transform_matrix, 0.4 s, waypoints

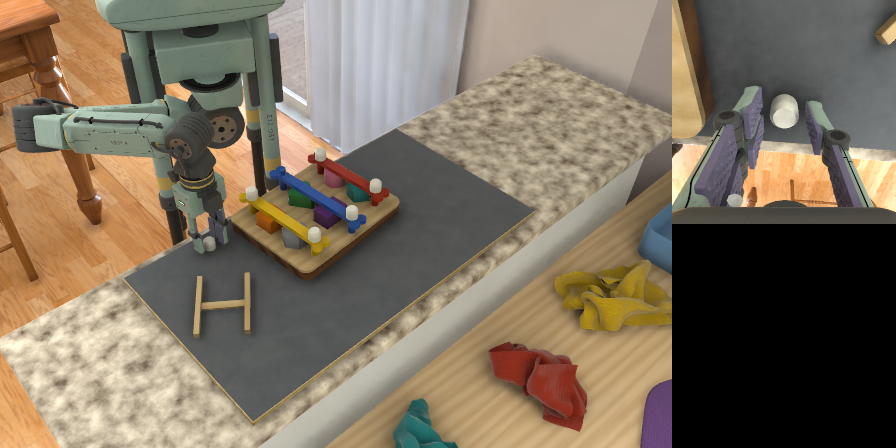R 512 -68 37, 0 0 -100, 51 -86 0, 36. Base. Camera 1500 -88 954, -71 20 -68, 28 96 0
matrix: 0.858 0.514 -0.003 0.512 0.514 -0.858 0.003 -0.068 -0.001 -0.004 -1.000 0.037; gripper: 0.036
base: 0.000 0.000 0.000

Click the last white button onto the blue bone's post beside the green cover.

matrix: 0.857 0.515 -0.003 0.512 0.515 -0.857 0.003 -0.068 -0.001 -0.004 -1.000 0.037; gripper: 0.000
